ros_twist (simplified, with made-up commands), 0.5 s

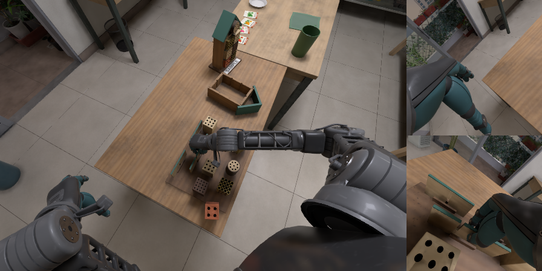R 400 -212 61, 0 1 -100, 95 32 1, 4, tips 15 35 124, 24 53 126, 6 54 125, -10 40 66. L 439 130 318, 0 0 -100, -100 0 0, 96, tips 15 12 123, 21 -106 124, 4 -106 125, -13 -107 122. Base. Camera 202 -43 794, 29 -30 -91, -71 -70 0

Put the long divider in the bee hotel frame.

right_twist: {linear: {x: 0.000, y: -0.001, z: 0.061}, angular: {x: 0.00, y: 0.00, z: 0.00}}
right_gripper: {position: 0.000}
right_thumb: {thumb_x: 0.002, thumb_y: 0.023, thumb_z: -0.007}
right_index: {index_x: -0.001, index_y: -0.005, index_z: -0.003}
right_middle: {middle_x: -0.001, middle_y: -0.010, middle_z: -0.004}
right_ring: {ring_x: 0.000, ring_y: 0.000, ring_z: -0.011}
left_twist: {linear: {x: 0.000, y: 0.000, z: 0.000}, angular: {x: 0.00, y: 0.00, z: 0.00}}
left_gripper: {position: 0.096}
left_thumb: {thumb_x: 0.000, thumb_y: 0.000, thumb_z: 0.000}
left_index: {index_x: 0.000, index_y: 0.000, index_z: 0.000}
left_middle: {middle_x: 0.000, middle_y: 0.000, middle_z: 0.000}
left_ring: {ring_x: 0.000, ring_y: 0.000, ring_z: 0.000}
cmd_vel: {linear: {x: 0.000, y: 0.000}, angular: {z: 0.000}}
